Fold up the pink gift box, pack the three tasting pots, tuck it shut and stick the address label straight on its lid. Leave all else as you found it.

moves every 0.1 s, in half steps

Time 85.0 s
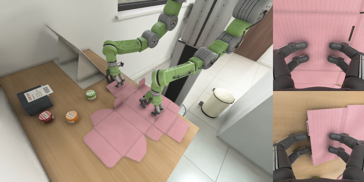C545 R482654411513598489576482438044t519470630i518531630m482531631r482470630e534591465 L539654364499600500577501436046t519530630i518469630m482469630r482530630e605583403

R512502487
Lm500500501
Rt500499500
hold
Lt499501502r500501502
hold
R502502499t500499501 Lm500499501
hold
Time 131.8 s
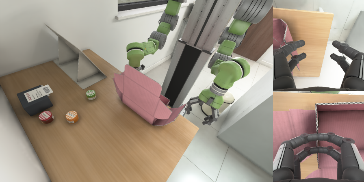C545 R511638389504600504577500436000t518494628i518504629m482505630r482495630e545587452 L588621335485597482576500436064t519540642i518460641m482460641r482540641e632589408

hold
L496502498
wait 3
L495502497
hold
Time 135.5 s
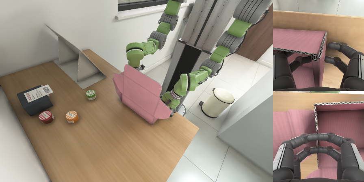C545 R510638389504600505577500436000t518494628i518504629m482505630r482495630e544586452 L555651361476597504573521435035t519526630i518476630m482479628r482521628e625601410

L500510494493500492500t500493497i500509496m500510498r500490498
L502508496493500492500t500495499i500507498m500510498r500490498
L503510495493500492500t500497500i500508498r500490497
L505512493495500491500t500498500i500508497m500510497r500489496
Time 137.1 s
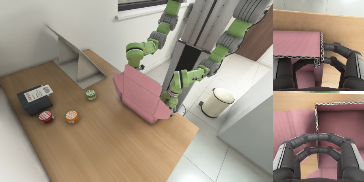C545 R510638389504600505577500436000t518494628i518504629m482505630r482495630e544586452 L557653359489599493576504435009t519513625i518489624m482489624r482513626e623601411

Lt500498500i500505499m500509497r500487493
Li500507497m500510496r500487493
Lt500498499m500511495r500486492
Li500508496m500512495
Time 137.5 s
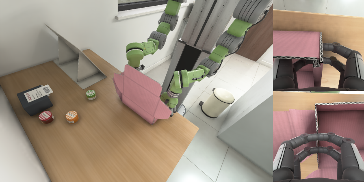C545 R510638389504600505577500436000t518494628i518504629m482505630r482495630e544586452 L557653359489599492576503435006t519512625i518490624m482490625r482512626e623601411

Lt500498499m500512494r500485491
Lt500497498i500509495m500513493r500484490
Lr500483490
Lt500496498i500510494m500514492r500483489
Lr500482489
R501522504t500517489i500474480m500473478r500527478 Lm500513493r500483490
R500508503502500499500t500513491i500478485m500477483r500523483 L500506500507502508500t499500500i500505497m500509496r500488493
R500492500t500510494i500483490m500482488r500518488 L500506500512502514500t499503501i500500501m500504499r500493496
R501478502t500508496i500487493m500485491r500514491 L500506500516502515500t500505503i500497502m500501501r500496499
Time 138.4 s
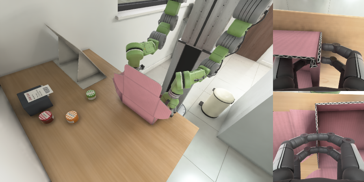C545 R510637389505600505577500436000t518494629i518504629m482505631r482495630e544586452 L557653359484599496576509435007t518513625i518490624m482490625r482512626e624602411

R506466500497500500500t500506497i500489494m500487493r500512493 L500504500515502514500t500506503i500495503m500499502r500498501
R518464484489502502500t500506497i500490495m500489494r500511494 L501504502509502511500t500505502i500494502m500498502r500500501
R531464460480504504500t500505497i500492495m500490494r500510494 L503502503504502505500t500501501i500497501m500500501r500498501
R533468453477504504500t500504497i500493496m500491495r500509495 Lt500495500i500504500m500506500r500494500
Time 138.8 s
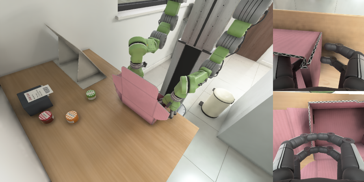C545 R512631386504600500576497435000t518493630i518504630m482505631r482495631e546586452 L556653359478597503574519435018t518519628i518485627m482488627r482512627e626602410

R521482472m500492495r500508495 Li500504500m500506500r500494500
Rt500504497i500494496 Lt500496500i500503501m500505500r500495500
Rt500504498i500494497m500493496r500507496 Lt500499501r500496500
Rt500501499i500497498m500496497r500504497 L501500502m500504499
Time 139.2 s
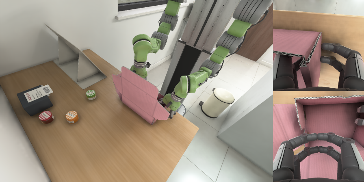C545 R516628380502600492575493435000t518493630i518504630m482506632r482495631e547586452 L557653359477597503574519435010t518513628i518487628m482489629r482511628e626602410

R501498502i500498498 L501500502
Rm500496497r500503497
Rm500496497
R501500502t500501499m500497498
Rm500497498
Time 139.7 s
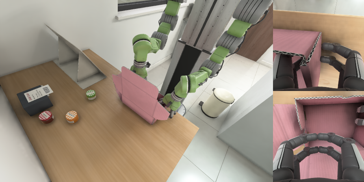C545 R516628380503600492575493435000t518492630i518505630m482506631r482494630e547586452 L557653359478597503574519435010t518514629i518487628m482488629r482511629e626602410

R506494492496502501500r500503498
R523482472486504502500m500497498 L503500503
R541474446477506501500 L504500505t500501500i500500499
R557480425476506497500 Li500500499
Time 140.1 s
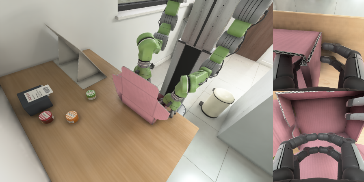C545 R522624372502598481573486433000t518492630i518505630m482506631r482494630e549588452 L557653359478597503574519435011t518514629i518487628m482488629r482511629e626602411

R565488410479504491500 Li500500499r500497499
R568500405484504487500m500498498 Li500500501
R568508407485504486500 Li500500501
R566516412488504486500 Lm500503499
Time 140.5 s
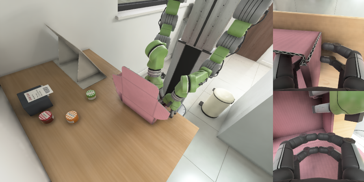C545 R536625351509595470569473433000t518492630i518505630m482506630r482494630e551587443 L557653359478597503574519435012t518515629i518487629m482488629r482511629e626602411

R558524426490502488500 Li500501500
R544530449i500498499r500502499
R526528475495500497500
R512514492
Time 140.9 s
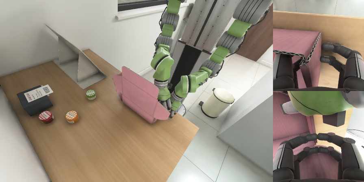C545 R545630342513593467568467434000t518492630i518505630m482507630r482494630e553585437 L557653359478597503574519435012t518515629i518487629m482488630r482511629e626602411

hold
R500500503
hold
hold
R500508503
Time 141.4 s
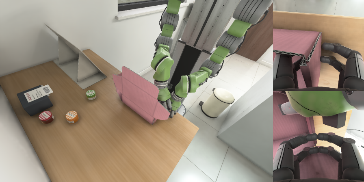C545 R545631342514593466568466434000t518492630i518505630m482507630r482494630e553585437 L557653359478597503574519435012t518515629i518487629m482488630r482511629e626602411

R500518503
R500522503
R498522504
R500524506t500503498i500494496m500494496r500505496
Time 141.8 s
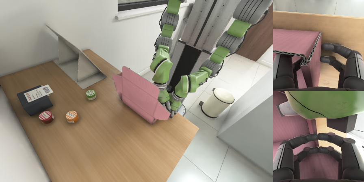C545 R544634342514593466568466434000t518493628i518505630m482507630r482494630e553586437 L557653359478597503574519435012t518515629i518487629m482488630r482511629e626602411

R498530507t500509494i500484487m500484487r500516487
R499538508t500514490i500475478m500476477r500524477
R499544508t500515491i500473478m500475477r500525478
R502542509t500514492i500473480m500476478r500524479 Lm500504498
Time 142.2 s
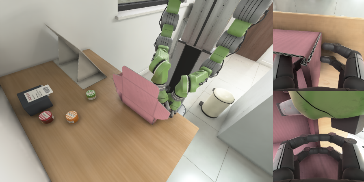C545 R544635342514593466567466435000t518495624i518506626m482505628r482495628e553586438 L557653359478597503574519435012t518515629i518487629m482488630r482511629e626602410

Rt500513493i500474483r500523479
Rt500512493m500477479
Ri500475483r500522479
Rm500478479
Rt500511493r500521479
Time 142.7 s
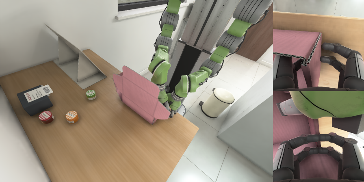C545 R544636342514593466567466434000t518495624i518507625m482505628r482495627e553586437 L557653359478597503574519435012t518515629i518487629m482488630r482511629e626602410

Ri500476483m500479479
Ri500476484r500520480
R504536507t500510494
Ri500477485
Rm500480481
Rt500509495
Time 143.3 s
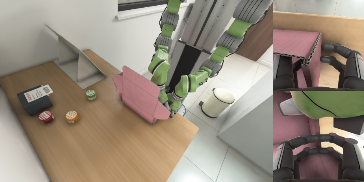C545 R544636342514593466567466434000t518495622i518507624m482506626r482494626e553586437 L557653359478597503574519435011t518515629i518487629m482488630r482511629e626602410

Ri500478486
hold
Rt500509496
Rt500510496i500477487m500478481r500522482
Rt500512496i500476487m500477481r500523482
Ri500475487m500476481r500524482
Rt500513496m500475481r500525481
Rt500514496i500474486m500474481r500526481
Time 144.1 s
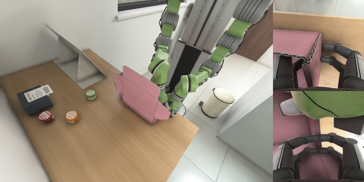C545 R544636342514593466567466434000t518495623i518507624m482505628r482495627e553586437 L557653359478597503574519435011t518515629i518487629m482489630r482512630e626602410

Rt500514495i500473485m500473479r500526480
Rt500514494i500472484r500527479 Lm500503498
Rm500473477
Rt500514493i500471483m500472477r500528477
hold
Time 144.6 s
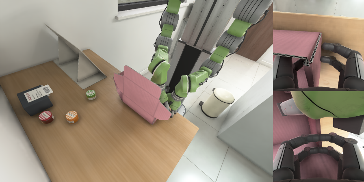C545 R544636342515593466567466435000t518496624i518507625m482505630r482495629e553586437 L557653359478597503574519435011t518515629i518487629m482489630r482512630e626602410

R505534506
R505524503t500515493m500472476 Li500499500m500501499r500498499
R506510500i500470482m500471475r500529476 Lt500501501i500498501m500498500r500501500
R506488500 Li500497502m500496501r500503501
R501468504m500472476r500528476 Lt500501501r500504501
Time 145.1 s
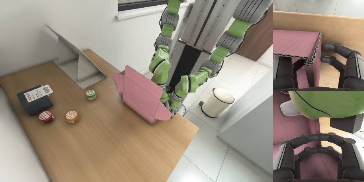C545 R544635342514593467567466434000t518495628i518505629m482505630r482496630e553586437 L557653359478597503574519435014t518515630i518486630m482487630r482513630e626602410

R485454516t500507498i500484491m500482489r500517489 Li500499501r500504501
R467450536500500503500t500485508i500511506m500509506r500490506 L503498503499500498500r500502501
R451450560501500504500t500472512i500533511m500532511r500467511 L502500506495500494500m500499500
R441452579502500509500t500470510i500536510m500534510r500465510 L501500504490500488500t500497500i500503500m500503500r500497500
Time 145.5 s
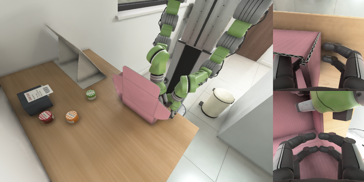C545 R538625348512594467568468434016t518481637i518514636m482514636r482486636e551587441 L557653359479598502574517435015t518516630i518485631m482485631r482516631e626602411

R439462592506498513500t500479504m500526505 L498500501487498485500t500495501i500505500m500505500r500495500
R443474599508498519500 L498500501485498486500i500505500m500505500r500495500
R445480602510498521500i500504500 L500500500489500491500t500496500i500505500m500505500r500495500
R447482604510498521500r500499500 L501500502496500495500t500498498i500505497m500505497r500494497
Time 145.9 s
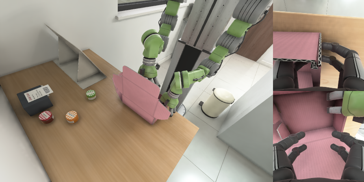C545 R525619369501596470572479434063t518461642i518540642m482539641r482460641e551590453 L557653359489599493575504434007t518511631i518489631m482489631r482512631e624602412

R447482604510498521500 L501502502t500490493i500516489m500516489r500483489
R447482604510500521500 L501504502t500484487i500525479m500525479r500474479
R447482604510500521500 L501508502t500482486i500527478m500527478r500472477
R447484604511498519500 L501512502
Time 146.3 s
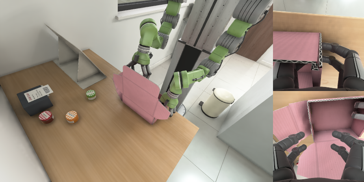C545 R513615390487596475574493434064t518460641i518540641m482540641r482460641e553591466 L557654359489599493576504435004t518510629i518490629m482490630r482511630e624602411

R438486600510498518500 L501516502t500483487i500527479r500473478
R430490594509500513500e505492543 L501520502e500504500
R421496586507500508500 L501522502
R414502578504500505500
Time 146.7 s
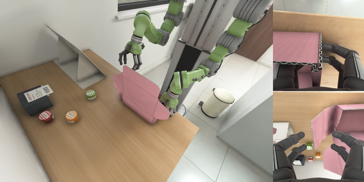C545 R499612411479596479575503434064t518460641i518540641m482540641r482460641e554590475 L557654359489599492576504435005t518510629i518490629m482490629r482511630e623602411

R417520569504500499500
R431538554505500493500
R458546531505500490500
R482544510505500490500
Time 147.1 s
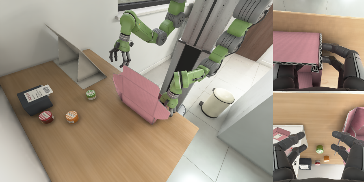C545 R485618423483597482576501435064t518460641i518540641m482540641r482460641e550591477 L557654359489599492576504435005t518511629i518490629m482490629r482511630e623602411

R497528500
hold
hold
hold
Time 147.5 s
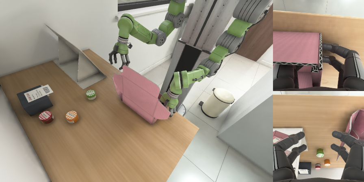C545 R485622423485597483576500435064t518460641i518540641m482540641r482460641e549592476 L557654359489599492576504435005t518511629i518490629m482490629r482511630e623602411

hold
hold
R499500496
hold
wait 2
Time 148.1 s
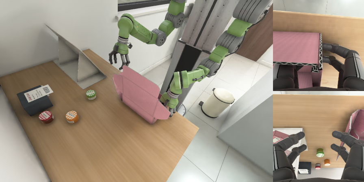C545 R485622423485597483576500435064t518460641i518540641m482540641r482460641e549592476 L557654359489599492576504435005t518511629i518490629m482490629r482511630e623602411

R511516488499500490500
R525530476497498481500
R546524458489498472500
R564510440483496465500
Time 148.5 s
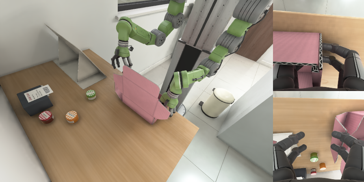C545 R492626417500597478575485436063t518460641i518539641m482540641r482460641e548592475 L557654359489599492576503435005t517511629i518490629m482490629r482511630e623602411

R575506431480496462500
R576512429480496464500
R575530431478496469500
R570544435478498471500
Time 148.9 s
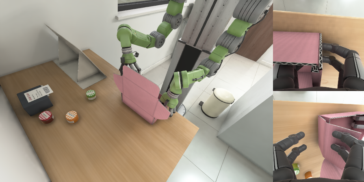C545 R507628404522591466571461442064t518460641i518540641m482540641r482460641e547594473 L557654359489599492576504435005t517511629i518490629m482490629r482511630e623602411

R560542444484500482500
R551532451491500492500
R543530461t500503497i500499495m500496495r500504495e513534497 Le501500502
R529530478500500500500t500505493i500497493m500495493r500505493e510534499 Le501498502
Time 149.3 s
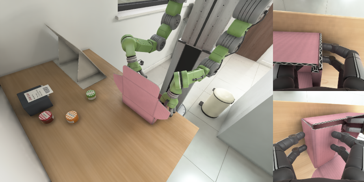C545 R519636393530586460568451445058t518462639i518537638m482537639r482463639e550600473 L557654359489599492576504435005t517511629i518490629m482490629r482511630e623602411

R512530492503500503500i500496493m500495493r500504493e508520503 Le501498502
R503534497507500508500i500502502m500496493r500504493
R499538498509502511500t500501498m500496496r500504496
R499538498509502513500t500502498m500496498r500505498
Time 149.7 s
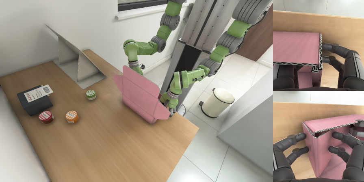C545 R519643393525590464570457443057t518466634i518539637m482532631r482468631e552603473 L557654359489599492576504435005t517511629i518490629m482490629r482511630e624601411

R497534497510502515500t500503497m500500499r500504500
R499528498513502515500t500503498m500501500r500505500
R497522500513500515500t500503498r500505499
R496516501510500512500t500503499r500500499
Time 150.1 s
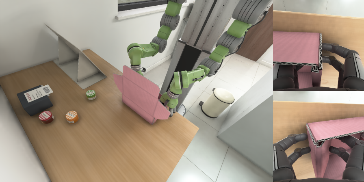C545 R519648393516594471573469439054t518469631i518539638m482533631r482473631e553603472 L557654359489599492576504435005t517511629i518490629m482490629r482511630e624601411

R496512501509502511500r500499500
R496510501508502509500
R496510501507500508500t500504500
R494510502507500508500t500507500
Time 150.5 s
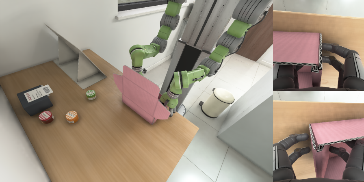C545 R518650394509597476575477437051t518472630i518539638m482533631r482472631e554603472 L557654359489599492576504435005t517511629i518490629m482490629r482511630e623601411

R494510502507500508500
R494510502508502506500t500504500
R496508501508502506500t500502500
R494506502507500508500
